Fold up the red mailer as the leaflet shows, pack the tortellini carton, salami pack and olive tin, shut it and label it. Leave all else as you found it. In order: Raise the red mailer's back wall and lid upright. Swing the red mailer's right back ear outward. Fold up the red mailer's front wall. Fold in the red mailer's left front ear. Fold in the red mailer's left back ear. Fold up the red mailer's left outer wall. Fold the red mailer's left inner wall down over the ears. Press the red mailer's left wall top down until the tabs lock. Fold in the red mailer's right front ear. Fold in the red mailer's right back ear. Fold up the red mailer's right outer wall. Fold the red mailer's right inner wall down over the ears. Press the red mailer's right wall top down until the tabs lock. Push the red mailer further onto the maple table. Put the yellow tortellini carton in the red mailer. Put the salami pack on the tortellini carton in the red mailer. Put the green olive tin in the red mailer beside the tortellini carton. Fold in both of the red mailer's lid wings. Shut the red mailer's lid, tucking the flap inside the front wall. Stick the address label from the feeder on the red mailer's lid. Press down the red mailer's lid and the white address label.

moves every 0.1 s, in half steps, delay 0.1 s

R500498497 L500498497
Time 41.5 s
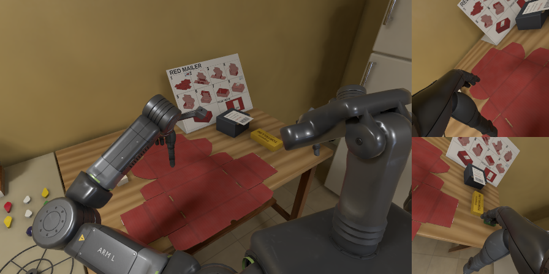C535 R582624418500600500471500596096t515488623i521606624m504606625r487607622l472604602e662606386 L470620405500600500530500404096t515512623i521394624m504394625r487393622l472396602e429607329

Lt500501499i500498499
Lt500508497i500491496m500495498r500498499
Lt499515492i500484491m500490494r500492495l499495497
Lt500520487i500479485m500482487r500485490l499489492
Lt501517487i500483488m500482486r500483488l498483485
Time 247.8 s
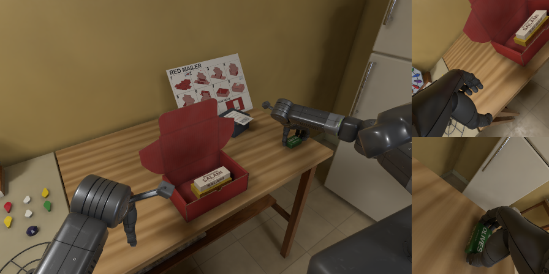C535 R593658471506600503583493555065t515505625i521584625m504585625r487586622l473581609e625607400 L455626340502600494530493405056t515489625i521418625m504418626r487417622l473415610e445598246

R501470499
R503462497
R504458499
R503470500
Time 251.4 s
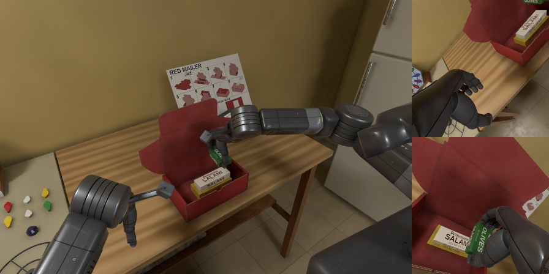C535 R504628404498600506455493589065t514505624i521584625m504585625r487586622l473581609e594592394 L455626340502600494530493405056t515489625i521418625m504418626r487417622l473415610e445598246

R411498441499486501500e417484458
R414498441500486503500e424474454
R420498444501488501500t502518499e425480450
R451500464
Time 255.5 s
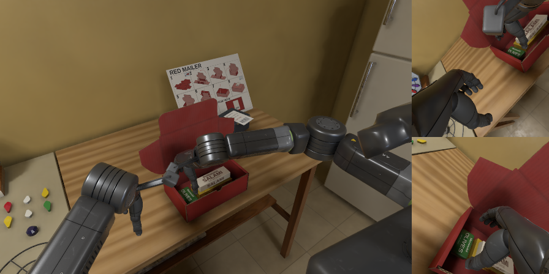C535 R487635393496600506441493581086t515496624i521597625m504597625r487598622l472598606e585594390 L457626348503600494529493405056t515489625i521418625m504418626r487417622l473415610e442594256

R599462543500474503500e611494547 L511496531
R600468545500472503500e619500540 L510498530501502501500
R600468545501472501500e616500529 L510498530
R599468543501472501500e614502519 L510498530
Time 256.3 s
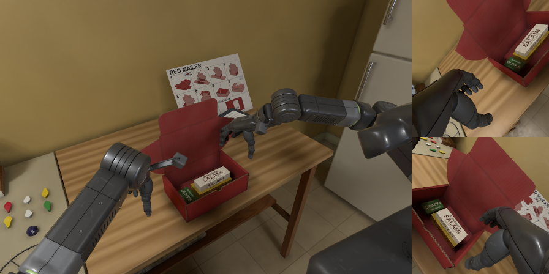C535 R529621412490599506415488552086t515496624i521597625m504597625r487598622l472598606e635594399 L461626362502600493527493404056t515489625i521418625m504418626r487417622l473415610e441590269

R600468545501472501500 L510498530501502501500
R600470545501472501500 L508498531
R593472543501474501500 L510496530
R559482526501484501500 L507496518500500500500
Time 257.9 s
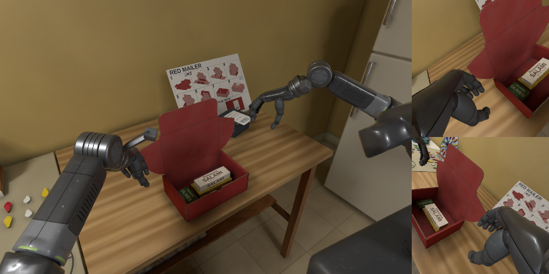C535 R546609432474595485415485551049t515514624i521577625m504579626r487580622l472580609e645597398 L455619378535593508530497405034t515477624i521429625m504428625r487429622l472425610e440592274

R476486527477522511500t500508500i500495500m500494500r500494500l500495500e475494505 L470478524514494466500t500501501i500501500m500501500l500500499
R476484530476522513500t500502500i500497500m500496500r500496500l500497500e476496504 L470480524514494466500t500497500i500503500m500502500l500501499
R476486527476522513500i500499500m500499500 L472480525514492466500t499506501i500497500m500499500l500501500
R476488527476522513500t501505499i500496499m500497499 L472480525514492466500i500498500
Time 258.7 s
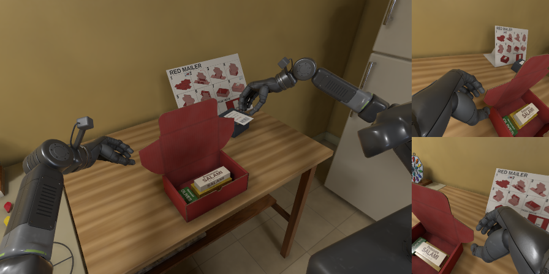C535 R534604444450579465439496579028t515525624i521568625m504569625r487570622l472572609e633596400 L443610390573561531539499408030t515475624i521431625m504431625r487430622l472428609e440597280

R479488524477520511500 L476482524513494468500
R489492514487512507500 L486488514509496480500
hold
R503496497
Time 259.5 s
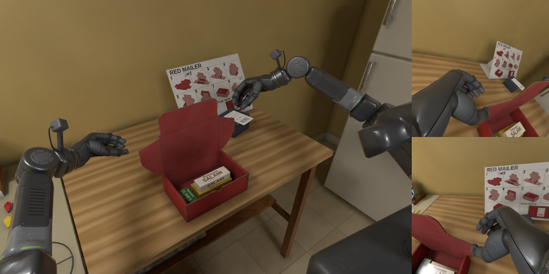C535 R530602448441571462448502585031t515524624i521569625m504570625r487570622l472572609e630596400 L439607394582544537542498409030t515476624i521431625m504431625r487430622l472428609e440600283

L504496501
hold
hold
hold
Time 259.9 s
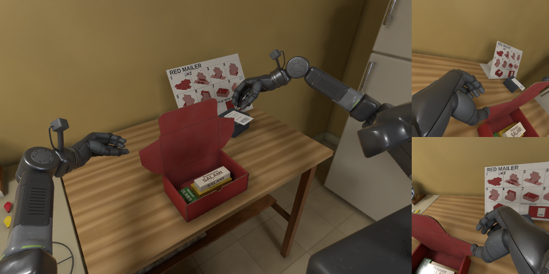C535 R529602448441571462448502585031t515524624i521569625m504570625r487570622l472572609e630596400 L439607394582544537542498409030t515476624i521431625m504431625r487430622l472428609e440600284

R486518486 L528510509
R469538474 L552522519500498500500
R465544473499498501500 L558526522
R470536476500498503500 L551520517501498501500
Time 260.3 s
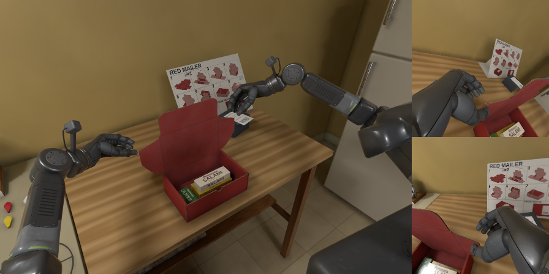C535 R524608444441571461448503585031t515524624i521569625m504570625r487570622l472572609e628599400 L447611398582544537543497410030t515476624i521431625m504431625r487430622l472428609e440601283

R473534479 L548518517e500500506
R476530481 L541516516
R487518487 L525508509
R497504494 L511502503
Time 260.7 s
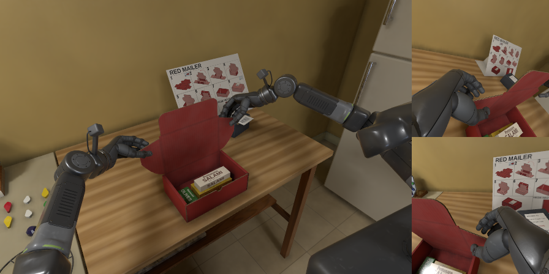C535 R519614440441571461447502585031t515524624i521569625m504570625r487570622l472572609e627602400 L455615401581544538543498410030t515476624i521431625m504431625r487430622l472428609e440601283

hold
hold
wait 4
Rt500504500i500496500m500495500r500494500l500495500 Lt500495500i500504500m500504500r500505500l500505500
hold
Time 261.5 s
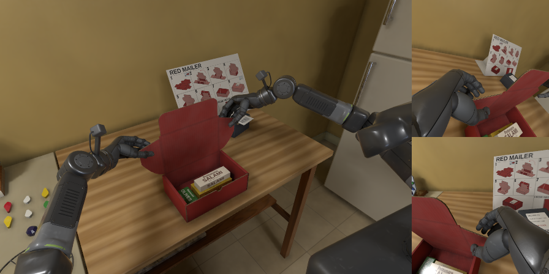C535 R519614440440570461447502585029t515525624i521569625m504569625r487569622l472571609e627603400 L455615401581544538543498410028t515475624i521431625m504432625r487431622l472429609e441602284

Rt500504500i500495500m500495500r500494500l500495500 Li500504500m500504500r500505500l500505500
Rt500504500i500495500m500495500r500494500l500494500 Lt500496500i500504500m500504500r500505500l500506500
Ri500495500m500495500r500494500l500494500 L501496499i500504500m500504500r500505500l500506500
Rt500504500i500495500m500495500r500494499l500494500 Lt500496500i500504500m500504500r500505500l500506500
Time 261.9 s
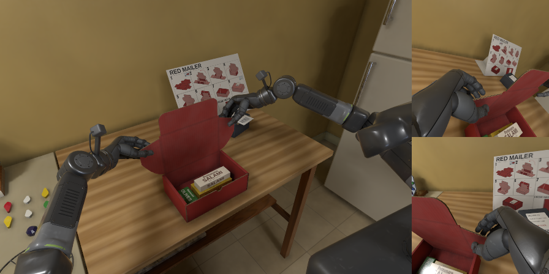C535 R519614440440570461447502585017t515530624i521562625m504562625r487561622l472563610e627603400 L455615401581544538543498410017t515469624i521437625m504437625r487438622l472437610e440602284

Rt500504500i500495500m500495500r500494499l501494500 Lt500496500i500504500m500504500r500505500l500506500
Rt500504500i500495500m500495500r500494500l501494500 Lt500496500i500504500m500504500r500505500l500506500
Rt500504500i500495500m500495500l500494500 Lt500496500i500504500m500504500r500505500l500506500
Rt500504500i500495500m500495500r500496500l500495500 Lt500496500i500504500m500504500r500506500l501505500
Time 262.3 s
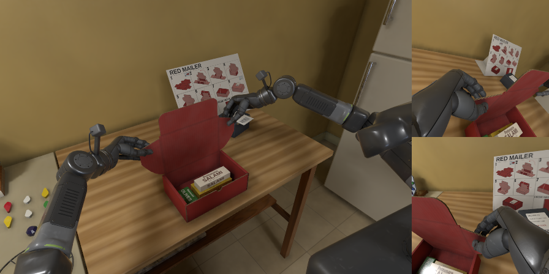C535 R519614440440570461447502585006t516535624i521556626m504555625r487554622l473556610e627603400 L455615401581544538543498410008t515465624i521442625m504442625r487444622l472444610e440602284

Rt499504500i500495500m500495500 Lt500496500i500505500m500504500r500505500
Rt499504500i500496500 Lt500501500i500505500m500504500
Rt500501500i500499500m500499500r501497500l500498500 Li500505500m500504500
Rt501507497i500496498m500498498r501495500l500496500 Lt500496499i500501500m499500500l500502500
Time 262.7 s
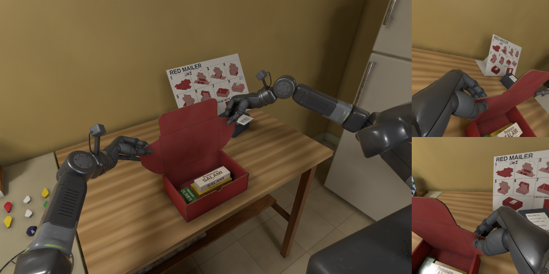C535 R519614440440570461447502585001t515537625i521552626m504552626r487552622l472553610e627603400 L455615401581544538543498410002t515465625i521447626m504447625r487448622l473447610e440602284

Rt502514495i499493497m500497498 Lt501488497i499503498m500500499r500502499
Rt502518493i499492496m500496497r500497498 Lt502482494i499505497m500501498r501503499
Rm500496498r500497498 Lt502482493i499507496m500503498
Ri499491496 Li500508497r501504498l500501499
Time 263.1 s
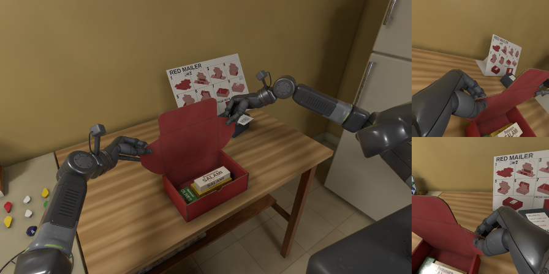C535 R519615440441571461447502585000t516539624i521552625m504551625r487550622l472549610e627603400 L455615401581544538543498410000t515461624i520447625m504447624r488448622l472449610e440602284

R506498494500506500500t501516494 L506496494500492500500t501485494
R511498486503520500500e530486499 L510496485501478501500i500509497
R514498477504528501500e540480497 L516496476503468503500
R514498475503530503500 L520498475503464503500r500503499l501501500
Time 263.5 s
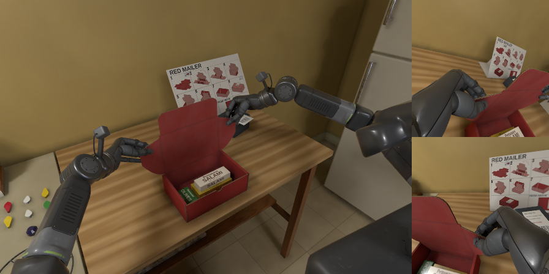C535 R520614438436571470458500591000t515539624i520552625m504552625r487550622l472549610e632600400 L456615399575544549555500416000t515461624i522448625m504447624r488448622l472449609e440599276

R510500479503528503500 L517500480503466503500
R506500483501524501500 L517500486503474500500
R502500484501520501500 L517500489501480499500
R502500484500518503500 L518500490501480499500
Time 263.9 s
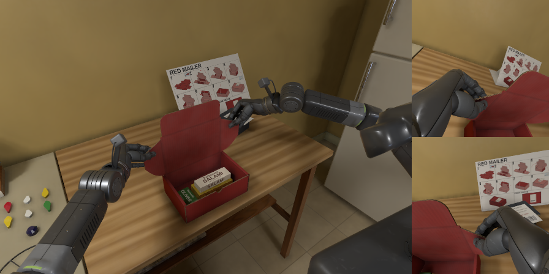C535 R521614435431571483473498596000t515539624i520552625m504552625r487551622l472549610e636599399 L458615396564544563570502428000t515461624i522448625m504447624r487448622l473449609e440595270

R502500479500522503500 L521502490503476500500
R502502476500524503500 L524502490503472500500
R497502475500526503500e486498503 L526502492503468500500
R495502475501528504500e480496503 L528502495503466500500
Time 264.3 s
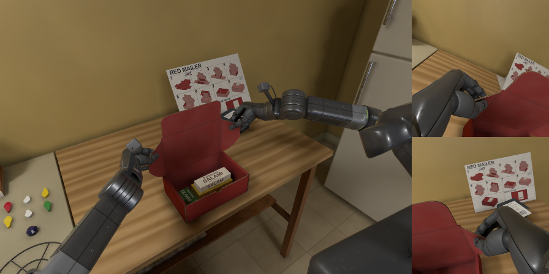C535 R522615432428569497492496600000t515539624i520552625m504552625r487550622l472549610e636599399 L461615394548542577583504445000t515460624i522447625m504447624r487449622l473450609e440598267

R493502473501530504500 L530500496506466500500
R490502473501530504500 L531502497506466500500
R489504472501530504500 L533502499506466500500
R487504473501530504500 L533502499504464499500
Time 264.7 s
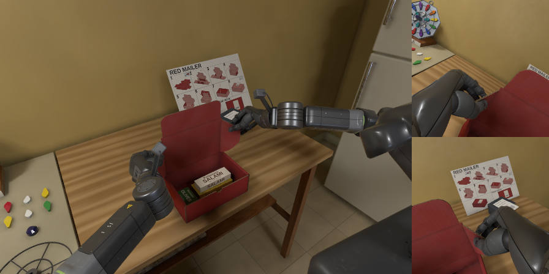C535 R521615428427567516515494599000t515539624i520554626m504551625r487548621l472549610e630599400 L465615392527539588595506468000t516460624i522446626m504448624r488451621l473450609e440600273

R486504474500530506500 L533502502504464499500e504504578
R486506474500530506500 L531502503506466500500e508510582
R486506477501530504500 L531502506506466500500e512522586
R485506476501528504500t500514495m500498500 L532504507504466499500t499485495i498510496m501502500l499500500e521534595
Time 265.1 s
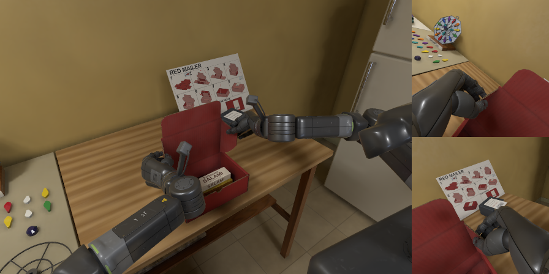C535 R520615425430564531535493593000t516539624i520555626m504551624r487547621l472549610e622599400 L469615392506535593599507491000t516460624i522445626m504448624r488451621l473450609e441601285

R493512473508518509500 L531510497511478506500e519550565
R507522468521508516500e492520500 L530520485523492514500e514570523
R514530463530500519500e508534500 L528530478530500519500t498487495m500505498e513582496
R516534465531498520500e511560497 L527534476531502520500e514584486
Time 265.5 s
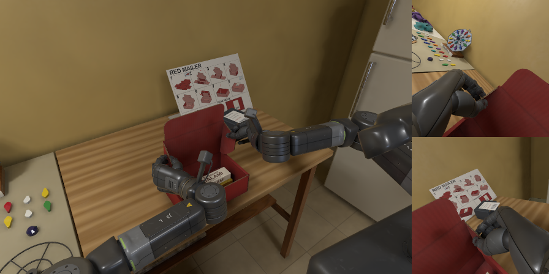C535 R521617420428550549548485586000t517540624i520556626m504551625r487547621l472549610e616603400 L473618389490519598599514507000t516459624i520443626m504446625r487450621l472450609e444615296

R513538468531496520500t498513495e511586492 L524538479531502520500e519584482
R512542472530498519500e510596485 L523540483531502520500e521582479
R509544475530498519500e510596479 L520542486531502520500e524578476
R507544479530498519500e511592475 L518542487530502519500e531584472
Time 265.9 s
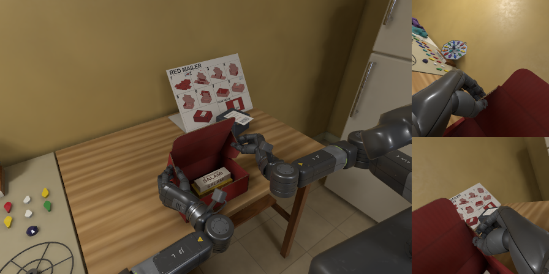C535 R524623414422526557551473581000t517540624i520556626m503551625r487547621l472549610e619621397 L477624384489494599596527512000t516459624i520443626m504445625r487450621l472450609e448631291

R504536484523498514500t497513495m501497498e511570477 L514534492521502516500e531576469
R500524492511498506500 L510522499e520544480
hold
hold
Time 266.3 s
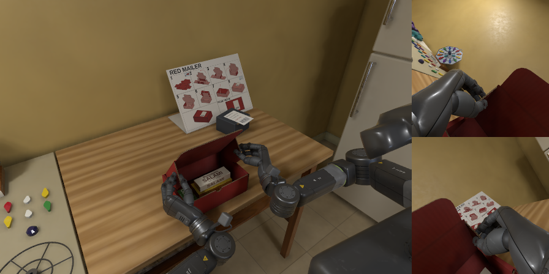C535 R526627412421513560554468578000t517540624i520556626m504552625r487547621l472549610e621630394 L478627382490482598593532516001t516459624i520443626m504445625r487450621l472450609e452641287

Rt497509497i500490497m500497499 Lt498483493i500519492m501508496
Rt499503499i500496499m500499500e500510497 L503504506497502500500t500472486i499525488m501511494r501502499
R496506499t500499500i500501500m500501500r500501500 Lt501468482i498527486m501512493r501503499
Rt500499500m500501500r500502500l500502500 Lt501467482
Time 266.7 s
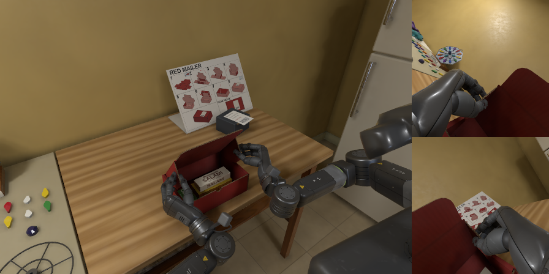C535 R526627412421513559553468578001t517539624i520558627m504553626r488547621l472549610e621631394 L478627382489482598594532516000t516459624i522444626m504445625r488451621l472450609e452641287

Rt499498500i500501500m500502500r500503500l500503500 Li497525488r500502499
Rt499497500i500501500m500502500r500503500l500504500 Li498524489
Rt499494500i500504499m500508500r500507500l500506500
R499502501t499489500i500509498m500514500r500514501l500517500 Lt500468483i498527486
